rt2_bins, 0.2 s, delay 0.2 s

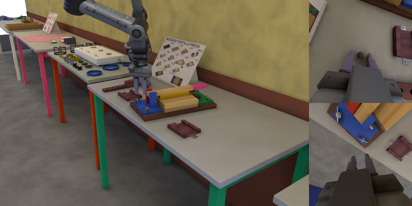R 535 -220 967, -1 -1 -100, 88 47 -1, 28. L 242 154 843, 65 -20 -73, -30 -96 0, 40. Base. Camera 1353 -1118 1407, -59 72 -38, 77 63 0

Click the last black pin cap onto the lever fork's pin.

0 128 128 128 128 128 128 180 128 128 128 128 128 128 146 128 128 128
